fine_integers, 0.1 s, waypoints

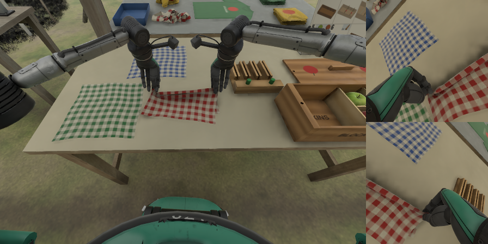R 561 -97 54, -41 -1 -91, 91 2 -41, 0, tips 11 39 125, 17 52 126, 3 51 126, -12 47 122, -27 49 110. L 555 141 51, -42 -1 -91, -91 -2 42, 0, tips 13 -56 117, 21 -43 120, 4 -58 127, -12 -49 122, -28 -51 109. Base. Head 3 49. Camera 135 4 453, 55 3 -83, 5 -100 -1
56127,-9712,5361,-19690,-20051,4353,0,1083,3870,12503,1698,5175,12563,277,5080,12610,-1231,4739,12194,-2722,4907,10960,55469,14059,5095,20007,-19568,-4365,0,1321,-5586,11747,2115,-4256,12046,443,-5830,12663,-1209,-4874,12191,-2801,-5116,10938,0,0,0,507,8489

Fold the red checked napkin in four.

57480,-9599,4162,-19798,-20136,4167,52,1709,6453,11522,1905,3563,11993,409,4358,12238,-1230,4787,12190,-2712,4904,10960,56880,14103,3984,20077,-19647,-4266,0,1896,-7141,10785,1979,-3740,11761,476,-4528,12024,-1210,-4914,12192,-2784,-5209,10940,4,38,3,577,8485
